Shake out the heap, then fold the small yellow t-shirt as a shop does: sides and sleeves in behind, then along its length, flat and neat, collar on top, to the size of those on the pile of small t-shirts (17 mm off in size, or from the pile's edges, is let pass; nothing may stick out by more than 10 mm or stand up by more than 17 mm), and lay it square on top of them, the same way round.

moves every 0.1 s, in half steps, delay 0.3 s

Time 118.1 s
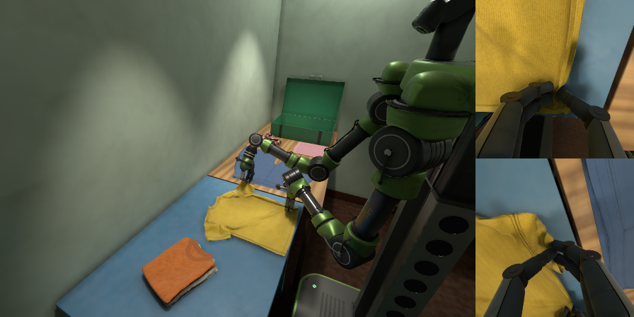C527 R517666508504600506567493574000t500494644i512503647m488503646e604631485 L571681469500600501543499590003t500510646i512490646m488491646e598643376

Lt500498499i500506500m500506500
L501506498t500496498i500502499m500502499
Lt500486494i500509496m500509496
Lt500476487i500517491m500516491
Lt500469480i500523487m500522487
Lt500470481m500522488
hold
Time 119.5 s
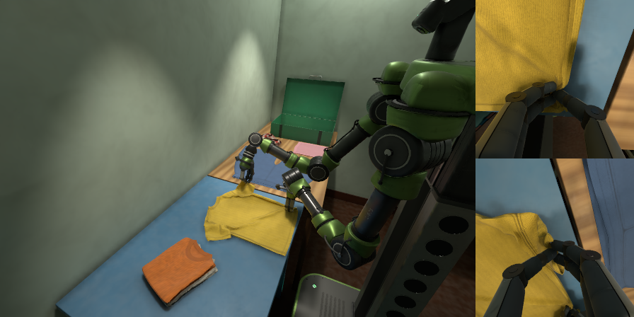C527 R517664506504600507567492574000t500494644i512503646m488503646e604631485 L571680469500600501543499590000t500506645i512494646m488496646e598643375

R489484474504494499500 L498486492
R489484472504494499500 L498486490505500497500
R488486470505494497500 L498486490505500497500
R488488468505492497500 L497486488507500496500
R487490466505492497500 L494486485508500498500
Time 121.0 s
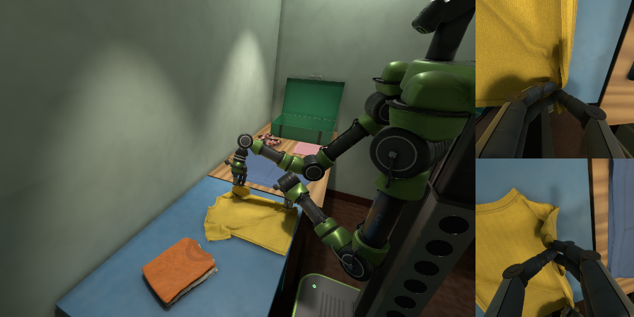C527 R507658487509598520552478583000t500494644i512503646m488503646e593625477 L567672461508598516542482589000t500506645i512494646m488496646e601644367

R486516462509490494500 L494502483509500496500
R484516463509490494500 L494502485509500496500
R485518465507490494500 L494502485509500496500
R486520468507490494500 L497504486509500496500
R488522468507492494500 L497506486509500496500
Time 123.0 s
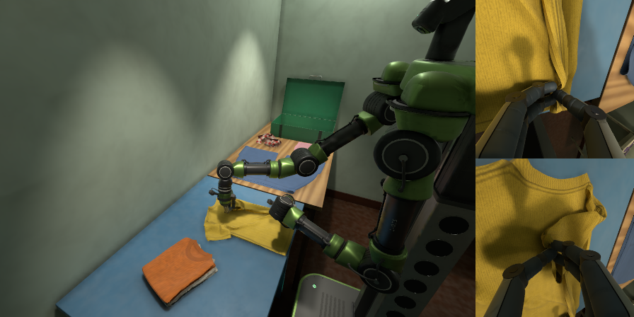C527 R496676464519589541524455586000t500495644i512502646m488503646e576610462 L563678452519589541539455580000t500506645i512494646m488496646e611643359

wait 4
R502498501
hold
hold
R500494498500500498500 L502494500502500500500
R498490492501498496500 L503490497504500499500
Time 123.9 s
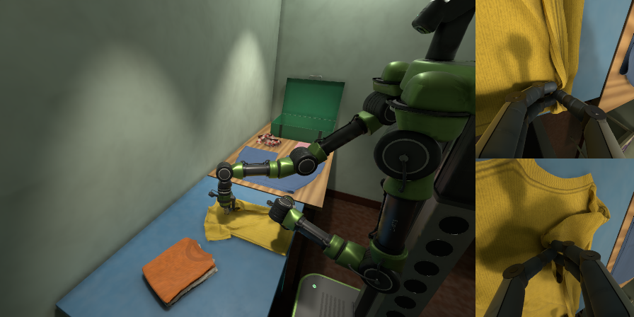C527 R496678464520588543522454586000t500495644i512502646m488503646e575608462 L563678452520588542538453580000t500506645i512494646m488496646e611643359

R497488488501496496500 L503488495506500499500
R497492486501494496500 L502490493
R497496486501496496500 L500494494505500497500
R496498484501496496500 L501500496505500497500
R498502484501496496500 L501504496505500497500
R497504486501494498500 L501506496
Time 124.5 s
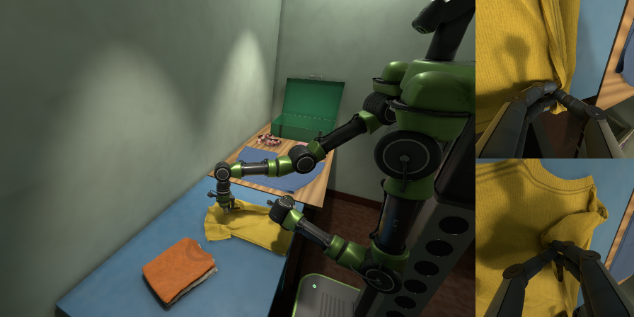C527 R495676462521588543519453586000t500495644i512502646m488503646e572605461 L563677451521587545538451578000t500506645i512494646m488496646e612643358

R498502490 L501504496502500500500
R501502496 L501502498502500500500
hold
hold
hold
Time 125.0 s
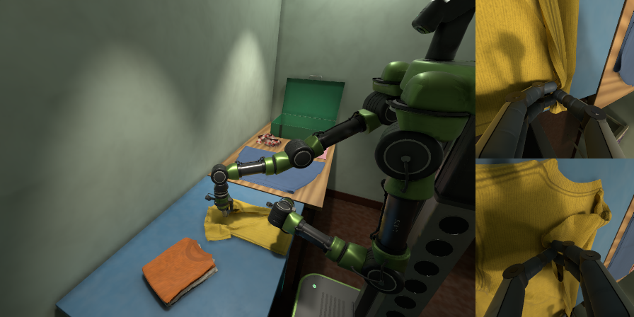C527 R494677459522587545515451586000t500495644i512502646m488503646e568597458 L563677450523585547537448577000t500506645i512494646m488496646e613643358

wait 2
R504496501
R506496500
hold
R504498501
hold
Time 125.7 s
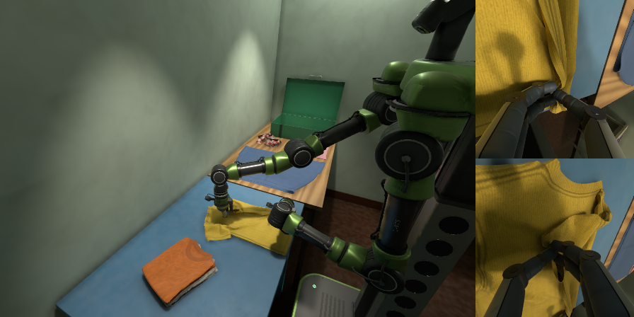C527 R494677459522587545515452586000t500495644i512502646m488503646e567597458 L563678450523585548537447576000t500506645i512494646m488496646e613643358

hold
hold
R499498502495502503500 L500500502
R495496505489504507500
R494496508486504510500 L499500504
R492496508486504510500 L499498504
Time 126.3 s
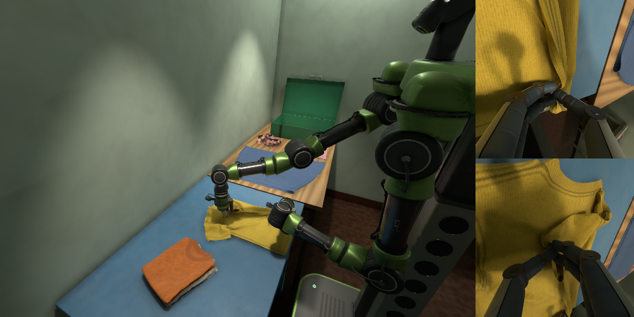C527 R494677459522587545515452586000t500495644i512502646m488503646e568598458 L563678450523585548537447576000t500506645i512494646m488496646e613643358

R491496506486504510500
R489496505486506510500 L499498502
R491498506486506510500
R491496504486504510500 L499500502
hold
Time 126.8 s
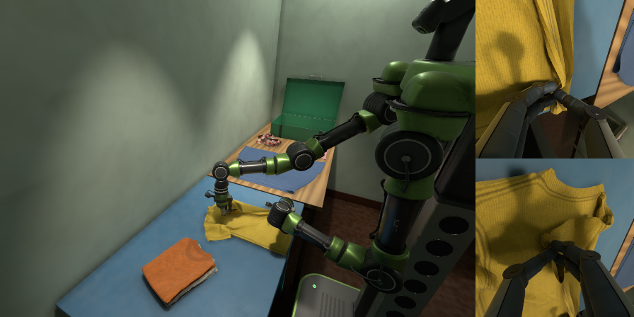C527 R492677460518592536520461590000t500495644i512502646m488503646e571603462 L562677450523585548537447576000t500506645i512494646m488496646e612643359

R499498502495502503500
hold
hold
hold
hold
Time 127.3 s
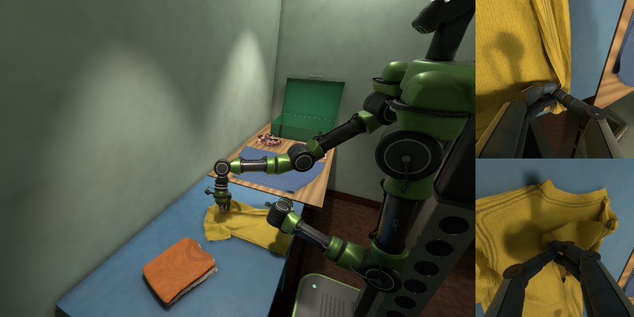C527 R490677461513595528524470592000t500495644i512502646m488503646e572605464 L562678451523585548537447576000t500506645i512494646m488496646e612643359

R509490502500502502500 L502494501496500501500
R513480503 L503492503493500504500
R518474506499504502500 L504490507489500505500
R519472510499506502500 L506490509489500505500
R520472514499506502500 L504488509489500505500
R521472517499506502500 L505488511489500505500
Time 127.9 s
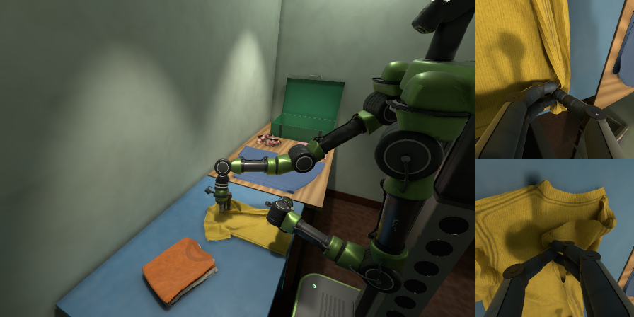C527 R490676461513595527526470592000t500495644i512502646m488503646e574607465 L561677451522586546537449577000t500506645i512494646m488496646e612643359

R521472519499506502500 L505490511489500507500
R522470523499506502500 L507490513491500506500
R523468527497508503500 L507490513489500505500
R522464531497510505500 L508488515489500505500
R524464537495512505500 L509488518487500505500
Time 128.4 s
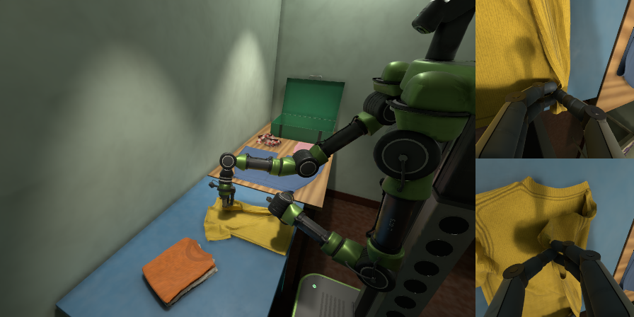C527 R494670464512596526530472591000t500495644i512503646m488503646e580614466 L562675453519590539539457582000t500506645i512494646m488496646e609643360

R525460543495514505500 L511488520487500507500
R527462549495514505500 L512488522487500507500
R528464553495514505500 L514488521487500505500
R528472555495514505500 L514490521487500505500
R526478555495514505500 L514494521487500505500
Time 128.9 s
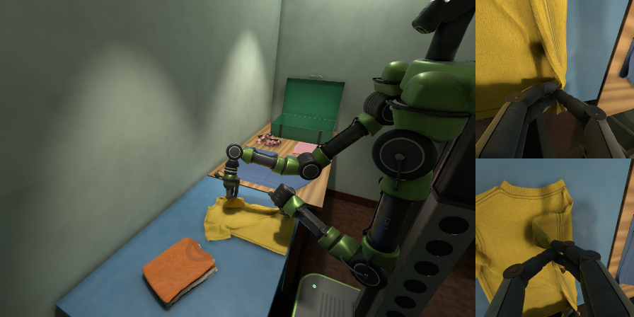C527 R499662471511597522538476589000t500495644i512503646m488503646e585619470 L563673456515594530541466585000t500506645i512494646m488496646e606643362

R528488553495514505500 L512496522489500507500
R528496553495512505500 L512500522489500507500
R528502553493512506500 L513502519489500505500
R528506555493510504500 L513504519489500505500
R526506555493512504500 L513506519489500505500
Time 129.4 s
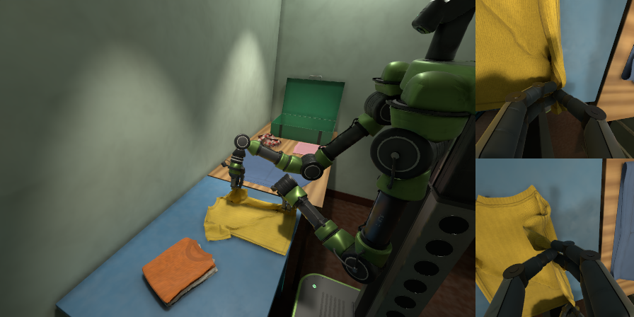C527 R505656483508598517549481585000t500495644i512503646m488503646e590623476 L566671461510597521542477588000t500506645i512494646m488496646e602644366

R526508553495512503500 L513508519489500505500
R523508550495512505500 L511508518489500505500
R522512546493510506500 L510508514489500507500
R521516544493508506500 L509506510491500506500
R518520541493508504500 L508508508493500504500
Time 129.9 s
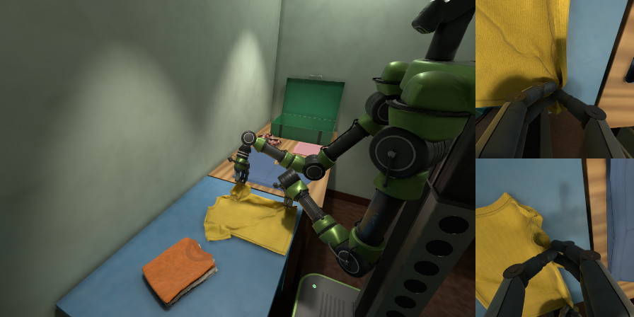C527 R510658495506599511557487581000t500495644i512503646m488503646e596627481 L568673465506599513543486589000t500506645i512494646m488496646e599644370

R516526539495506503500 L506508507493500504500
R516532537495506503500 L506508507493500504500
R515536535495506503500 L506506507493500504500
R512538532495506503500 L506508507494500501500
R511536528495506503500 L505506505494500501500
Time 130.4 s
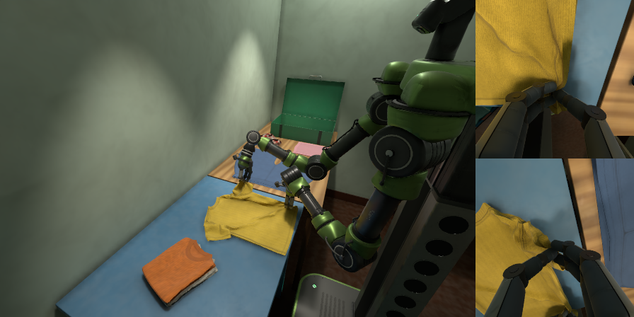C527 R514662504503600506562494578000t500495644i512503647m488503646e601629485 L570675467503600505543494590000t500506645i512494646m488496646e598643374

R510532524495506503500 L505506503495500503500
R509530520 L504506501
R506526517 L502506501
R506524515 L502506500
R505520513 L502504500
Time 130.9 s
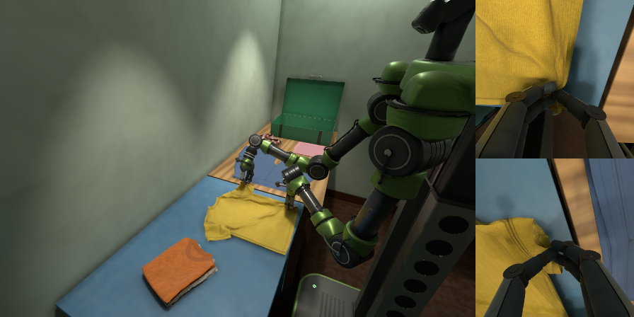C527 R517670512501600501566499575000t500495644i512503647m488503646e605631488 L571676469500600500543499590000t500506645i512494646m488496646e597643377

R504520509 L504504499
R502518508 L504504499
hold
hold
hold
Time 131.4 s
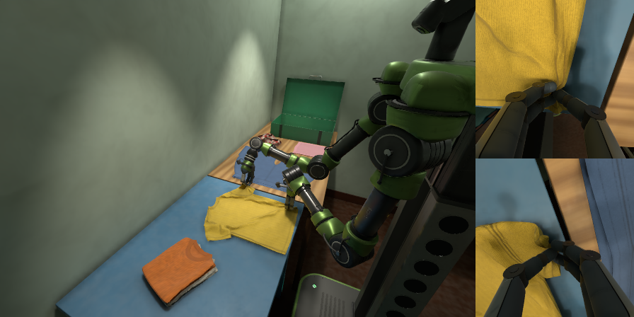C527 R518676515500600500566499575000t500495644i512503647m488503646e606631489 L571678469500600500543500590000t500506645i512494646m488496646e597643377

hold
hold
hold
R499498496
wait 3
R500488494 L500496498501500498500
R499476488502498500500 L500494498503500497500
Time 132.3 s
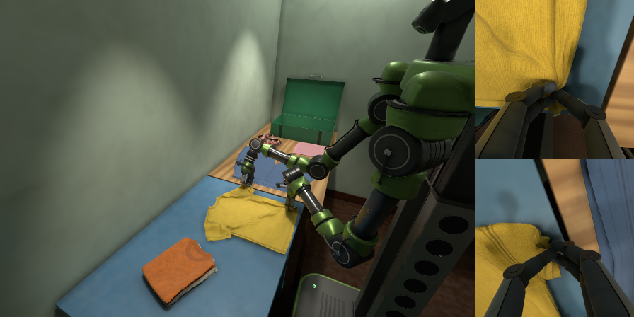C527 R518677516500600501566499575000t500495644i512503647m488503646e606631489 L571678469500600500543500590000t500506645i512494646m488496646e597643376

R496468484504498499500 L497490497
R495468481505498497500 L499490494506500499500
R495470479505498497500 L498490492506500499500
R494472477505498497500 L498492490505500497500
R493472473504496499500 L496490491505500497500
